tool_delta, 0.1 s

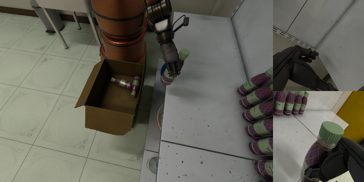R 157 405 334, 34 94 -7, 4 -9 -100, 41, tips 12 13 104, 18 66 105, 3 68 106, -10 65 102. L 288 301 893, 0 100 0, -98 0 20, 81, tips 13 10 103, 18 -89 104, 3 -89 105, -11 -90 102. Camera 1191, 0 87 49, 100 0 0

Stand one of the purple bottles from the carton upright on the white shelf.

R550507513501512506486t501528492i499486497m501488497r500498500 L500500500
